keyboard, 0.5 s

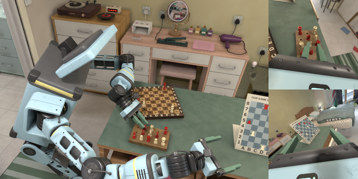R 357 680 527, 93 8 35, 34 15 -93, 110. L 66 830 808, 67 57 -48, -58 0 -82, 22. Base. Camera 1848, 1 60 80, 100 -2 0

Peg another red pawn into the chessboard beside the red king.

L> a1 f6 s1
